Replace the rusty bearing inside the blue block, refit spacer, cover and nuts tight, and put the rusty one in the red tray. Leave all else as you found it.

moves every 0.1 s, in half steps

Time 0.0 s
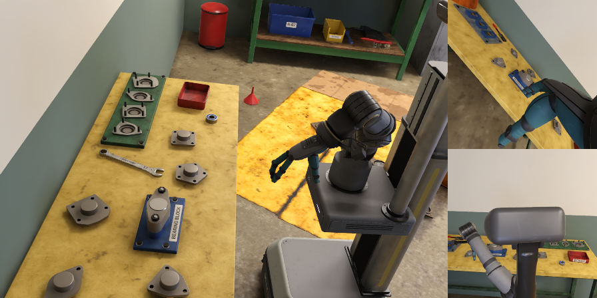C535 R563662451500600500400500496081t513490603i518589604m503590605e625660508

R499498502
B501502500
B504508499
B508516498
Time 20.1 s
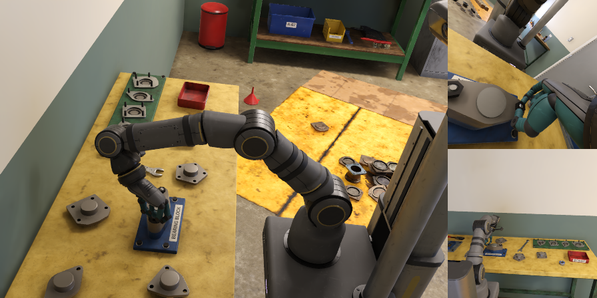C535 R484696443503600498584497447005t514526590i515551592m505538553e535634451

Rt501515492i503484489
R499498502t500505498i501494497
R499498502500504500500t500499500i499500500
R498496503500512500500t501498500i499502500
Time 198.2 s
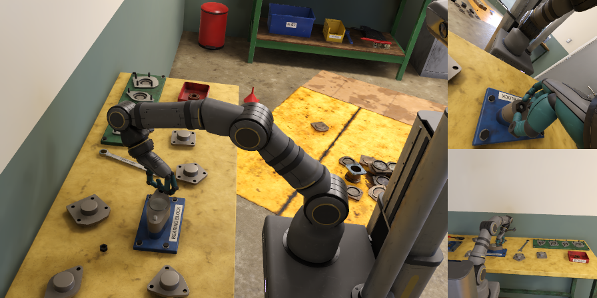C535 R485695468503600497582496443016t514520590i514559591m505537562e534636461

hold
Rt501504500i501496500
Rt501505500i501495500
hold
Ri500495500
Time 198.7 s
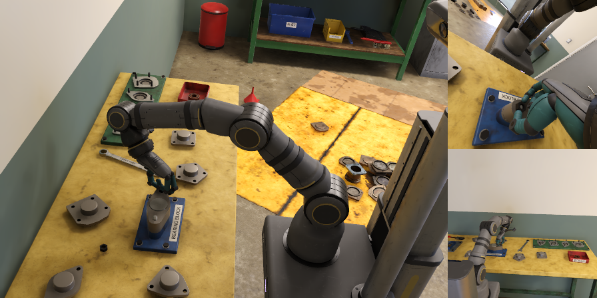C535 R485695468503600498582496443010t515524590i515555591m505537562e534636461

Ri500495500
Rt500502500i500495500
Rt500499500i500499500
Rt500505497i501494496m500500498
Rt501512494i502488493m500500497
Rt501515493i503486491
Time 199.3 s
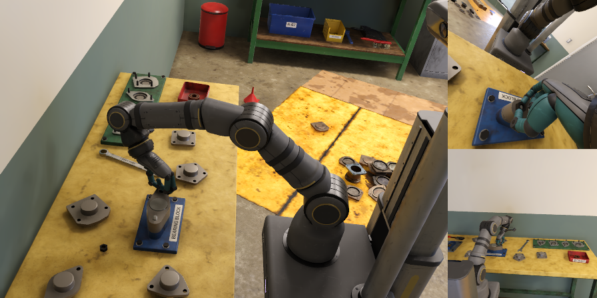C535 R485695468503600498582496443006t515525590i515551591m505537560e534636461

R499498502502512501500m500500497
R499500502502552501500t502516492i503484491
R499500502502592501500m500500497
R498500503500622500500
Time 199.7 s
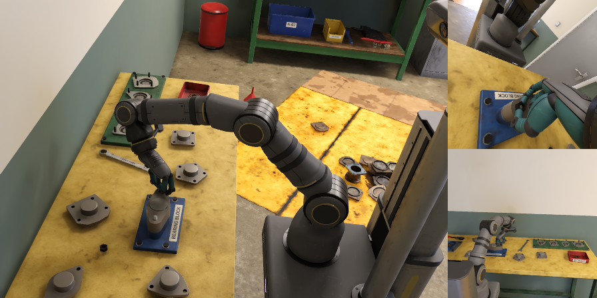C535 R485695468502600498561497421005t514526590i516551591m505537557e536634462

R498500503500634500500m500500497
R499500504500638500500
R499500504500638500500e584434481
R501500506500638500500m500501498
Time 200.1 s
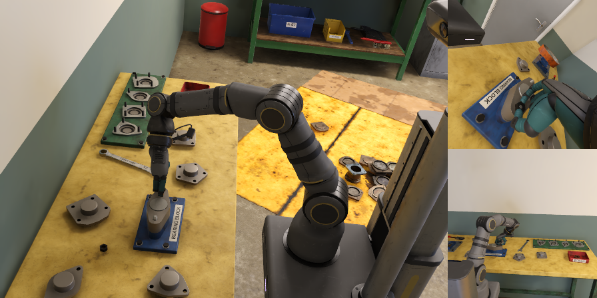C535 R484695468499600497489497401005t515526590i516551592m505537555e548624463

R502500504500638500500
R502500504500640500500
R504502505500638500500
R505502503500634500500
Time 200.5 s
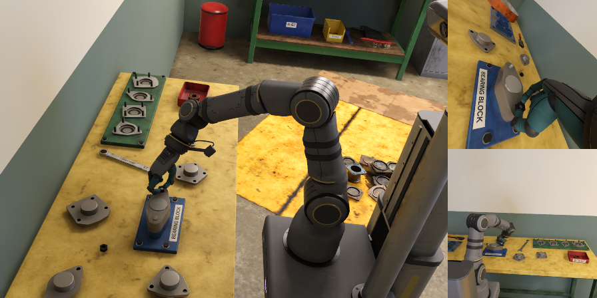C535 R484695469498600499422497438006t514526590i516551592m505538553e564615458

R506502502500624500500
R506502502500608500500
R506502502499590502500
R504502501499574502500
